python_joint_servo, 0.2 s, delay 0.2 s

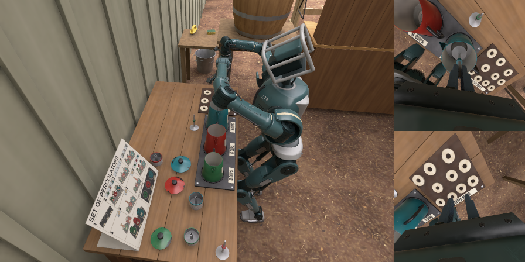R joints 126 91 -108 116 -82 107 -131, 329 -430 220, -1 0 -100, -39 -92 1, 26. L joints 117 -3 -94 89 -63 86 -62, 345 -105 255, 1 0 -100, 48 -88 0, 7. Torso joints 370. Base. Camera 347 1012 1103, 8 -69 -72, -99 -12 0
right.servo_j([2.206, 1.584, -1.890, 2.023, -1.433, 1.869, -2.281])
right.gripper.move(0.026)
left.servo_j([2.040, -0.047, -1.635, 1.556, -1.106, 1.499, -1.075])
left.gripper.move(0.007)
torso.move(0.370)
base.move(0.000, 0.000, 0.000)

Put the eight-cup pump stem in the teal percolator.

right.servo_j([2.209, 1.582, -1.888, 2.021, -1.430, 1.874, -2.280])
left.servo_j([1.943, -0.062, -1.752, 1.628, -1.209, 1.358, -1.029])
left.gripper.move(0.000)
torso.move(0.369)
